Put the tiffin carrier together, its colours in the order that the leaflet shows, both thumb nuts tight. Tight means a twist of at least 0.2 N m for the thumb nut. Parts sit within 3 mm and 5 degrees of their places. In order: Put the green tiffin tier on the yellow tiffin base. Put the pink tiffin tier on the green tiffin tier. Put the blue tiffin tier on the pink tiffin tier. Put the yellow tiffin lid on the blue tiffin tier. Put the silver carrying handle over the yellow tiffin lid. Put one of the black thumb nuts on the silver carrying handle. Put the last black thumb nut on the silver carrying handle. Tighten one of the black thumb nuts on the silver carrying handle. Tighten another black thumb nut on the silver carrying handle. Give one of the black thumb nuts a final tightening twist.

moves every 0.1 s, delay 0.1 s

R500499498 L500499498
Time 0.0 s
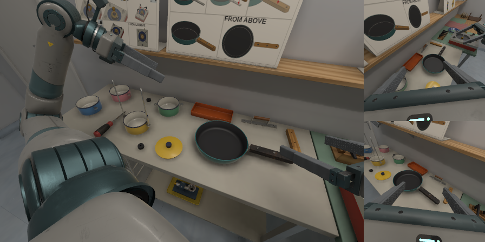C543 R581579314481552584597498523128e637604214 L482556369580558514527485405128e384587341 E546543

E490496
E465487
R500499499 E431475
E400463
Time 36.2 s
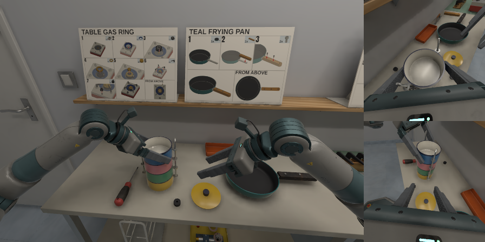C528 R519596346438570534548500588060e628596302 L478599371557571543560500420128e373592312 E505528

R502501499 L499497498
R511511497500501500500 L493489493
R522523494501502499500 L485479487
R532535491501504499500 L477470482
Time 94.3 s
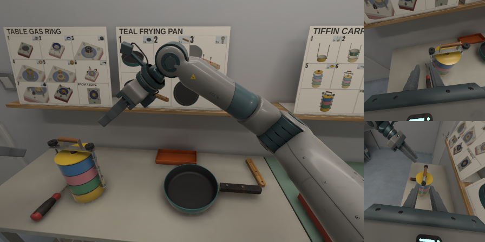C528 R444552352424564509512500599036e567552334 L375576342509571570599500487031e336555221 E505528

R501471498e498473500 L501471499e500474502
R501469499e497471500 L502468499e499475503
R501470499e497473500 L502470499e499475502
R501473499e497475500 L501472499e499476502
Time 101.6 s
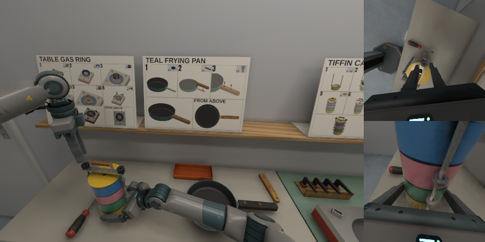C528 R424660356416550523526500596128e560627309 L409595357500600500458500591035e354552297 E505528

hold
hold
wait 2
R501498499500500500460 L501504499
R501498499500500500460 L501509499
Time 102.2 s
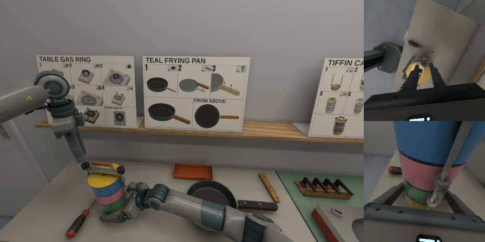C528 R424660356416550523526500596128e560627309 L409595357500600500458500591035e354552297 E505528

R501498499500500500460 L501516498
R501499499500500500490 L501519498
R501499499500500500490 L501520499
R501499499500500500490 L502517499e500504500
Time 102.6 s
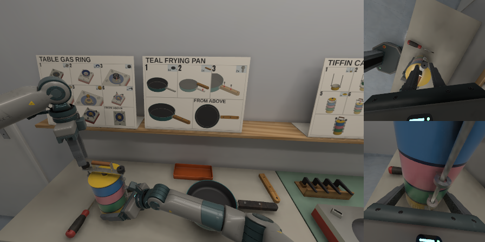C528 R424660356416550523526500596115e560627309 L409601357500600500458500591035e354555296 E505528

L502511499
hold
L501501499
hold
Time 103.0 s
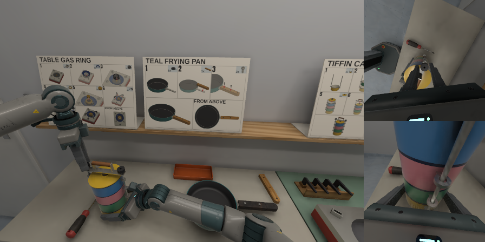C528 R424661356416550523526500596115e559627309 L409606357500600500458500591035e353556296 E505528

hold
L501499499500500500465
hold
hold
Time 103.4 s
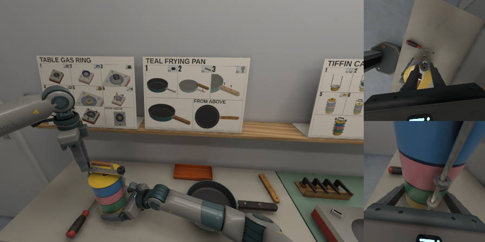C528 R424660356416550523526500596115e560627309 L409606357500600500458500591026e353556296 E505528

hold
L501498499500504500500
L501498499500523500500
L500498499500545501500
L500498499500561501500
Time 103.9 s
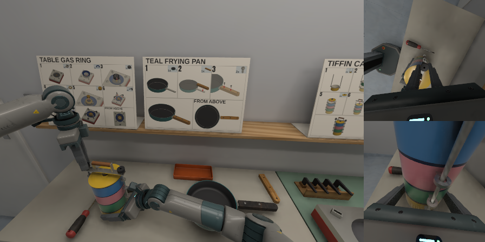C528 R424660356416550523526500596115e560627309 L409606357500600500472500596026e353556296 E505528

L500498499500567500500
L500498499500568500500e501500501
L501498499501568500500
L501498499501568500500
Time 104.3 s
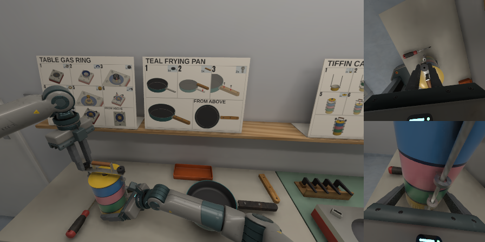C528 R424660356416550523526500596115e559627309 L409606357500600500541500591026e353557296 E505528

L501498499501568500500
L501498499500568500500
L501498499500568500500e501500501
L501498499500568500500
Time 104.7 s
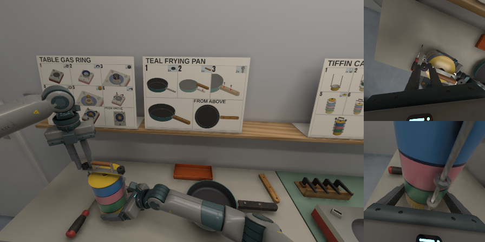C528 R424660356416550523526500596115e559627309 L409606357500600500595500531026e353557297 E505528

L501498499500568500500
L501498499500569500500
L501498499500569500500
L501498499500568500500e501500500
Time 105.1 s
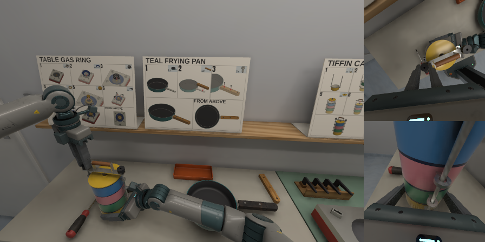C528 R424660356416550523527500596115e560627309 L409606357500600500586500450026e354558297 E505528

L501498499500568500500
L501498499500568500500
L501498499500568500500
L501498499500568500500
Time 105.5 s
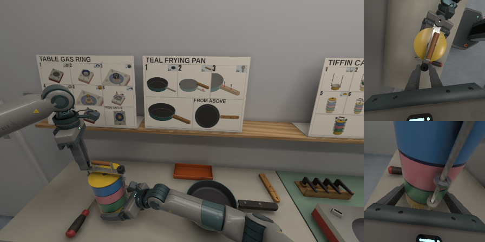C528 R424660356416550523527500596115e560627309 L409605357500600500521500402026e354557297 E505528

L501498499500568500500e501501501
L501498499500565500500
L501498499500545500500
L501498499500523500500
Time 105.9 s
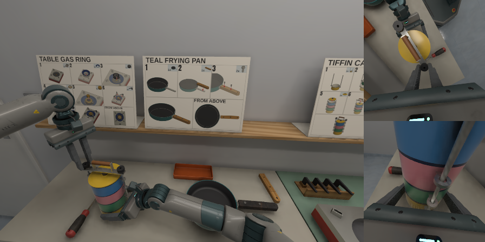C528 R424660356416550523527500596115e560627309 L409606358500600500442500419026e354558297 E505528

hold
hold
hold
L501498499500500500514
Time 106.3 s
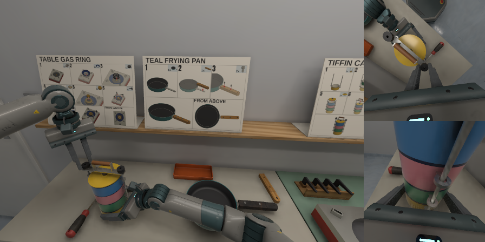C528 R424660356416550523527500596115e560627309 L409606358500600500427500432026e354558297 E505528

L501498499500500500509
hold
hold
hold
hold
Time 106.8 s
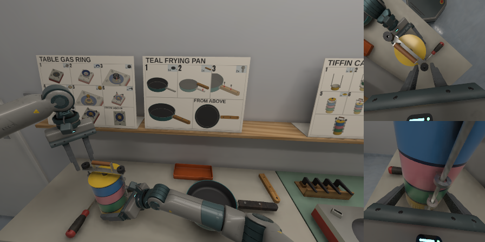C528 R424660356416550523527500596115e560627309 L409605358500600500427500432040e354558297 E505528

hold
hold
L501497498
L501489498
L501479499500496500500
